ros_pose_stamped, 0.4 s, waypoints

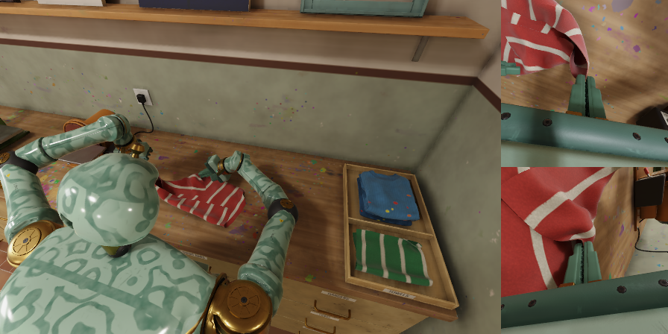R 607 120 32, -1 84 -54, 0 54 84, 2. L 488 278 133, 18 -8 -98, -16 98 -11, 2. Base. Camera -9 -299 738, 70 23 -68, 30 -95 -1
right_pose: {position: {x: 0.6070, y: 0.1199, z: 0.0318}, orientation: {x: 0.005, y: -0.878, z: -0.478, w: 0.003}}
right_gripper: {position: 0.0019}
left_pose: {position: {x: 0.4881, y: 0.2783, z: 0.1328}, orientation: {x: -0.086, y: 0.991, z: -0.050, w: 0.087}}
left_gripper: {position: 0.0018}
base: {forward: 0.0000, left: 0.0000, turn_left: 0.000}

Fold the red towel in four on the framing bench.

right_pose: {position: {x: 0.6070, y: 0.1199, z: 0.0298}, orientation: {x: 0.005, y: -0.878, z: -0.479, w: 0.002}}
right_gripper: {position: 0.0012}
left_pose: {position: {x: 0.4879, y: 0.2779, z: 0.1334}, orientation: {x: -0.086, y: 0.991, z: -0.049, w: 0.087}}
left_gripper: {position: 0.0000}
base: {forward: 0.0002, left: 0.0000, turn_left: 0.000}
